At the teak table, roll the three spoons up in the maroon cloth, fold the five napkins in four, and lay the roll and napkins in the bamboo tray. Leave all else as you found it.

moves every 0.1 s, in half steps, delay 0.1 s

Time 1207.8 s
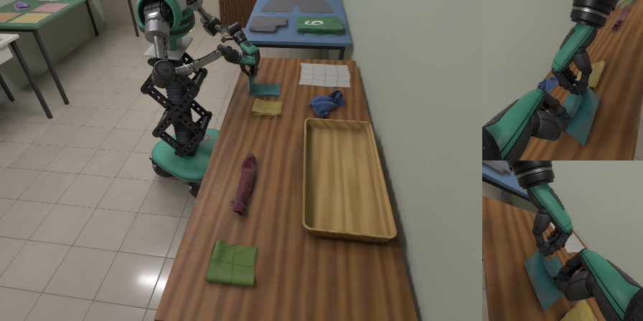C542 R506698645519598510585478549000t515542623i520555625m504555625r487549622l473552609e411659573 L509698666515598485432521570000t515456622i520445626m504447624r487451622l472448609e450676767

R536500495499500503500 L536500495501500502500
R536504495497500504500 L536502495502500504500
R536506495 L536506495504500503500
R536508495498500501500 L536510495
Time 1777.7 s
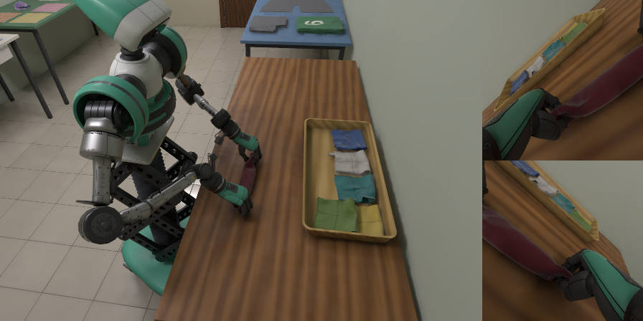C542 R491722437505600499599495490000t517546621i522560625m504559625r488555622l473557609e404666379 L502722498505600499403505523000t517454621i521438625m504441625r488445622l472442609e437685581

R504492498501500497500r500499500l500499500 L503490501t501481491l501501500
R504488498t501519490i498483493 L505488502501500497500i498518494m501507497
R505486497m500492496r500498500 L505486502501500497500i498518493r500501500
R506484499499500498500 L507484501t501481490i498519493m501508497l500501500
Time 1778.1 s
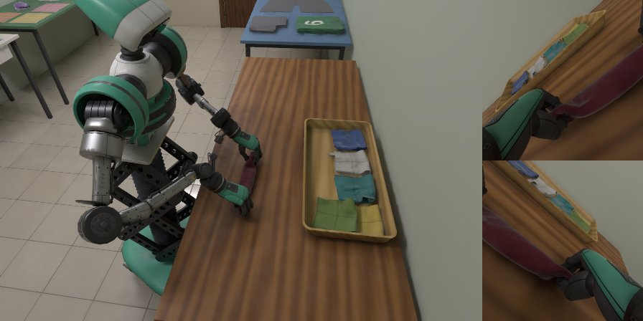C542 R492721437506600500599494490000t518546621i522561625m504559625r488555622l473556609e404666379 L502720498506600498403506523000t517453621i522438626m504441625r488445622l473443609e437685581

R509484500 L508484503499500498500
R511484499499500498500 L511484503
R513482500499500498500t501519490 L513484502499500498500r500501500l500501500
R516480501 L517482502499500498500
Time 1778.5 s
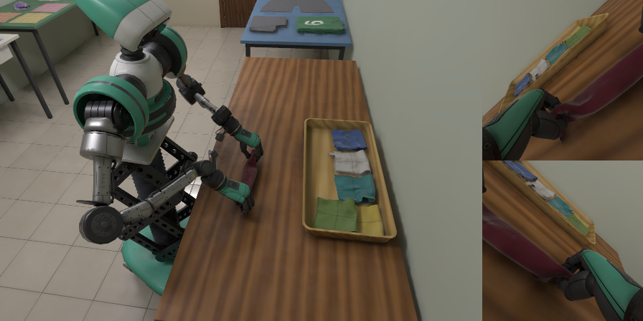C542 R494718437507600499599493491000t517546621i522561625m504558625r488553622l473556609e405666379 L504717499507600498403507523000t517453621i521438626m504442625r488446622l473444609e438685581

R519480501501500497500 L519480501499500498500t501480490
R521482501l500499500 L520480503499500498500e517494502
R521482501499500498500 L520480503
R519482501499500498500 L520482503501500497500i499520493
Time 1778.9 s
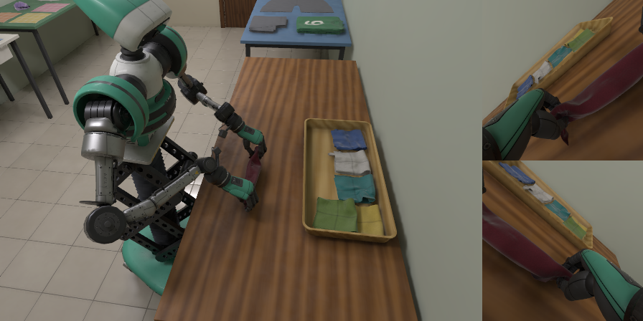C542 R497714437509600499599491491000t517546621i522561625m504558625r488553622l473556609e408666380 L508714499508600498403509524000t517453621i521438626m504442625r488447622l473445609e441685581

R519482501 L517482502
R516484501501500497500 L516484501499500498500m500508496
R514486502 L514486502
R512488501 L512490501499500498500l500501500
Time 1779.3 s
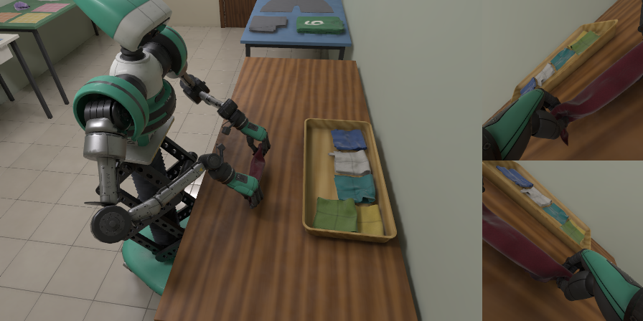C542 R501711438510600499599490491000t517546621i522561625m504558625r488553622l473555609e410668381 L511710499510600498403510524000t517453621i521438626m504442625r488447622l473445609e443684580

R509492500 L508492503
R504496498
R502498499499500498500 L501496502
L500498500
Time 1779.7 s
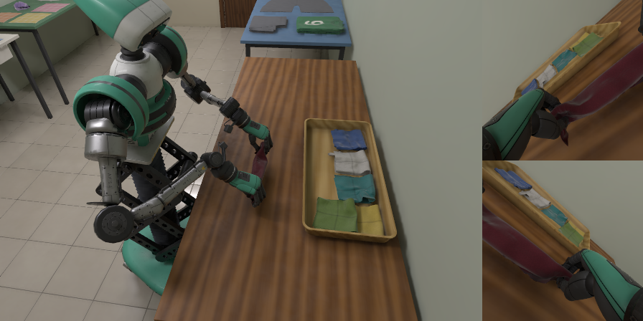C542 R503709438510599499599490491000t517546621i522561625m504558625r488553622l473555609e412668381 L513709499510599497403511524000t517453621i520438626m504442625r488447622l472445609e444684580

hold
hold
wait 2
R503496501 L503496501
R506494503 L506492503
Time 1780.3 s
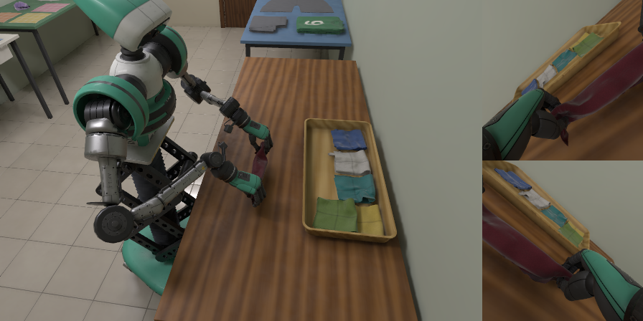C542 R503709438511599499599489491000t517546621i522561625m504558625r488553622l473555609e412668381 L513709499510599497403511524000t517453621i520438626m504442625r488447622l472446609e444684580

R512488505 L513488507
R518484509 L518486509
R523480510499500498500e527506508 L524482512499498498500
R527478513e531506511 L528478515
